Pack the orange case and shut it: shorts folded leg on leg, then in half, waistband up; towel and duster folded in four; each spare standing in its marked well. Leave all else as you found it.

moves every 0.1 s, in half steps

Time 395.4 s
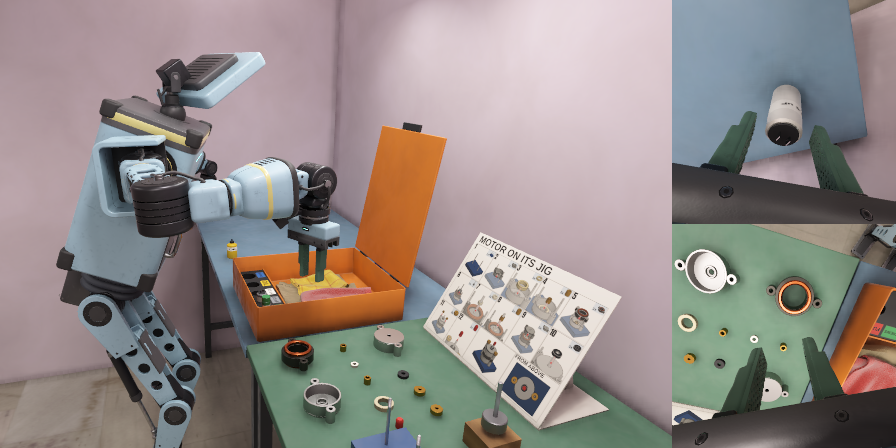C515 R491597495500600500425500566036e425549455 L363644803506597524403500525053e329558727

L500518500
L500514500
hold
hold
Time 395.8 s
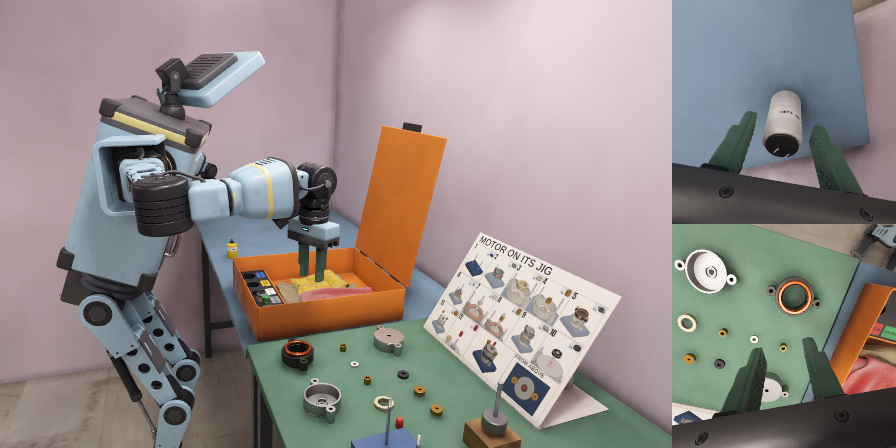C515 R491597495500600500425500566036e425549455 L363647803506597524403500525053e330560727

hold
L500500500500500500473
L500500500500500500460
L500500500500500500460
L500500500498498499461
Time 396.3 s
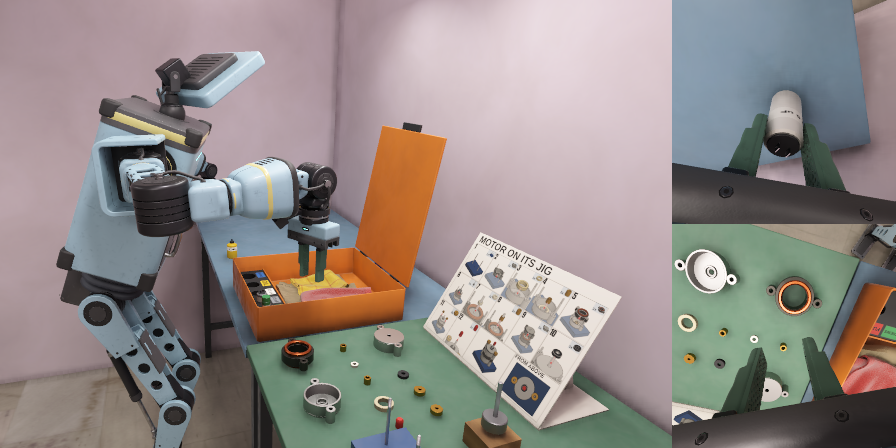C515 R491597495500600500424500566036e425549455 L363647803506597524403500525032e330560727

hold
L500500500500500500500
hold
hold
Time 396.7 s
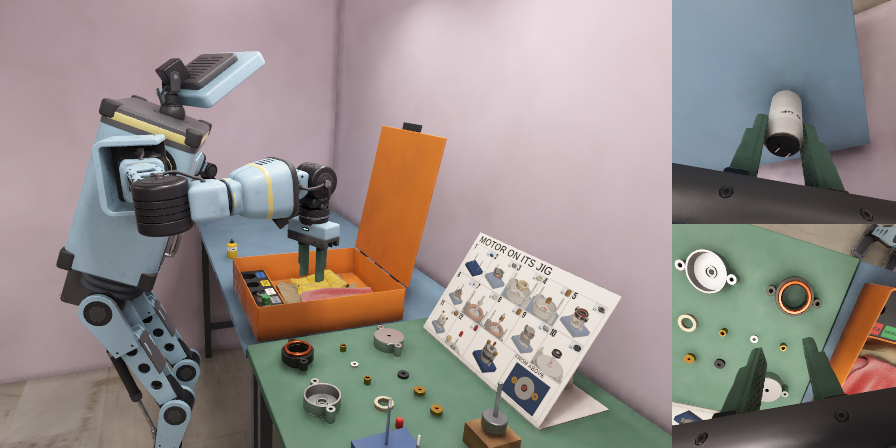C515 R491597495500600500425500566036e425549455 L363647803506597523403500524032e330560727

hold
L501486498
L501468498
L503450495
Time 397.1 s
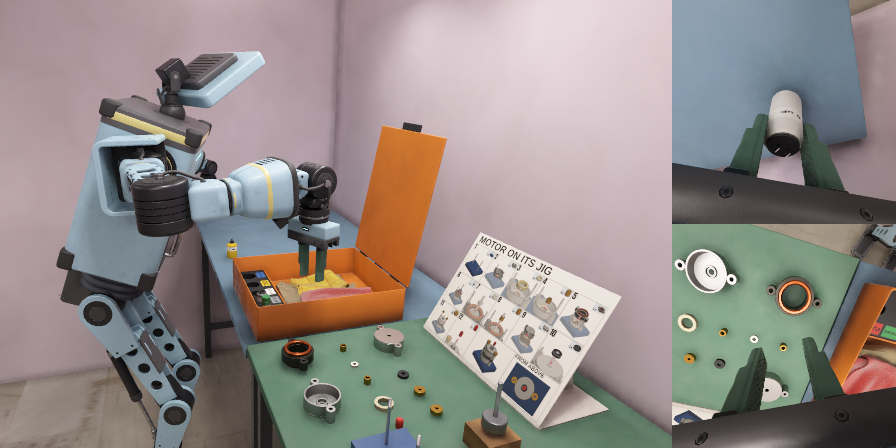C515 R491597496500600500425500566036e425549455 L363642802506597523403500524032e328559727

L509438492500502500500
L519434483500508500500
L529436470500516500500
L543440453500520500500
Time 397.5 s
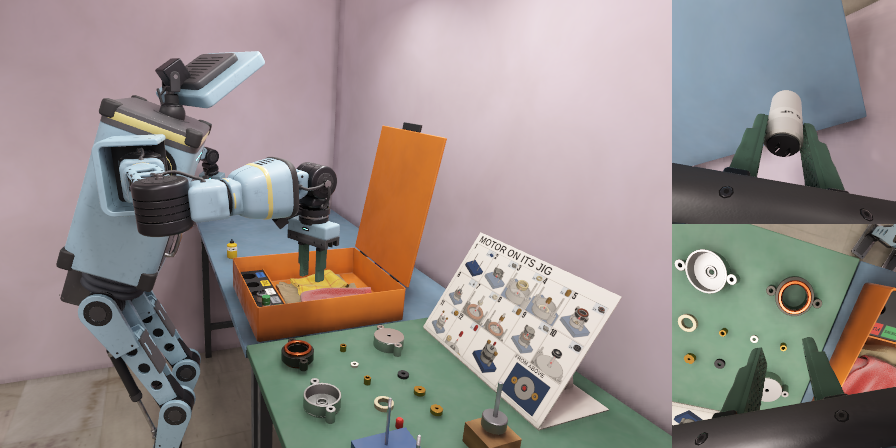C515 R491597495500600500425500566036e425549455 L368628797508597523405500532032e323554724

L554446438499520502500e478486485
L561456429499522502500
L562466427498522499500
L560476428498526499500
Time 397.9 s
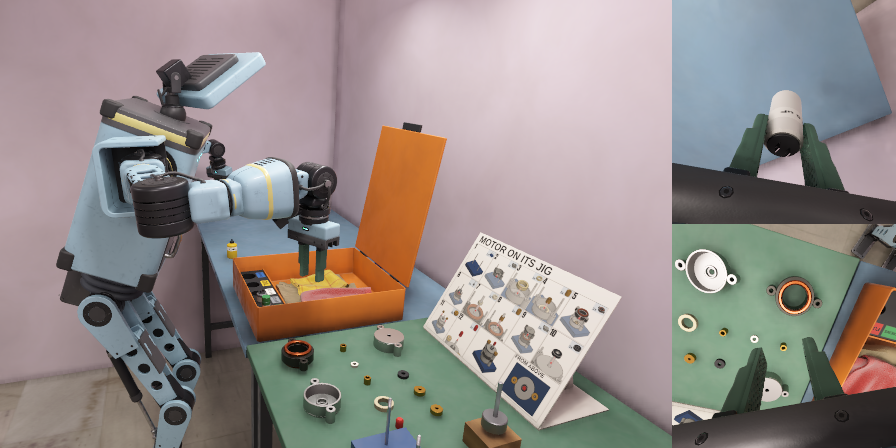C515 R491597495500600500425500566036e425549455 L379619784510597522411499545032e319551721

L559486430498530499500
L558488432500530500500e500502500
L560488431500530500500e503504502
L561490429498532499500e508502507
